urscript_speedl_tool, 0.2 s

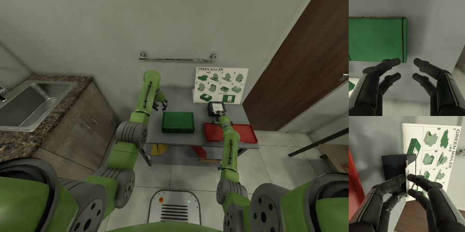R 346 692 557, 5 32 95, 2 -95 32, 0, tips 18 -7 147, 18 8 147, -18 9 147, -18 -6 147. L -99 602 544, 7 99 10, -100 7 4, 26, tips 19 21 147, 18 -21 147, -18 -21 146, -18 21 147. Base. Camera 1573, 0 79 61, 100 0 0

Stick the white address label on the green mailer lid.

speedl(in_tool([-0.002, 0.054, -0.009, 0.09, 0.00, -0.01]), a=5) # right
rq_move(255) # right
set_thumb([0.000, 0.011, -0.013]) # right
set_index([0.000, -0.048, -0.016]) # right
set_middle([0.000, -0.054, -0.016]) # right
set_ring([0.000, 0.040, -0.022]) # right
speedl(in_tool([0.000, 0.000, 0.000, 0.00, 0.00, 0.00]), a=5) # left
rq_move(203) # left
set_thumb([0.000, 0.000, 0.000]) # left
set_index([0.000, 0.000, 0.000]) # left
set_middle([0.000, 0.000, 0.000]) # left
set_ring([0.000, 0.000, 0.000]) # left
set_base([0.000, 0.000, 0.00])
